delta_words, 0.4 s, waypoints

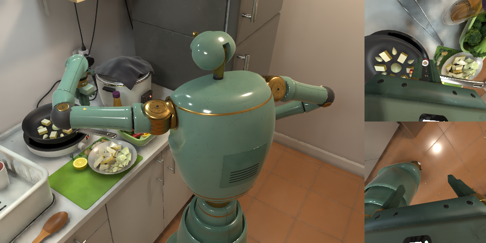R 391 1158 1252, 0 100 0, 91 0 41, 110. L -414 851 1185, 1 100 0, 83 -1 -56, 15. Base. Camera 1869, 1 61 79, 100 -1 0

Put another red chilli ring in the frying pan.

R right 0 L left 76 down 25 away 6 tipleft 1 close 3 B500500500
